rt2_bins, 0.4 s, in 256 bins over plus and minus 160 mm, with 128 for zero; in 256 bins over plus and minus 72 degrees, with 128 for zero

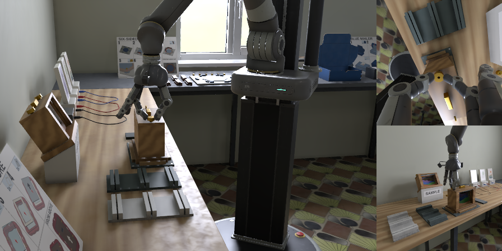R 412 -301 183, 1 -2 -100, 20 -98 2, 20, tips 0 -24 176, 30 101 174, 0 19 178, -30 95 176. Base. Camera 1735 382 596, -88 -36 -29, -39 92 2

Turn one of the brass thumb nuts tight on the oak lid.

0 129 128 129 128 128 162 209 128 123 129 128 125 129 128 134 129 128 129 128 128 128 128
